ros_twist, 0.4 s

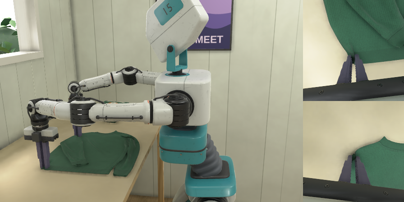R 631 -208 815, 0 0 -100, -100 6 0, 11. L 615 158 815, 1 0 -100, -100 0 -1, 10. Base. Camera -56 1191 1379, 19 -95 -25, -98 -19 -2

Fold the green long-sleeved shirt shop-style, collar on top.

right_twist: {linear: {x: -0.008, y: 0.002, z: 0.000}, angular: {x: 0.00, y: 0.01, z: 0.00}}
right_gripper: {position: 0.008}
left_twist: {linear: {x: -0.010, y: -0.001, z: -0.002}, angular: {x: 0.01, y: 0.01, z: 0.00}}
left_gripper: {position: 0.000}
cmd_vel: {linear: {x: 0.000, y: 0.000}, angular: {z: 0.000}}
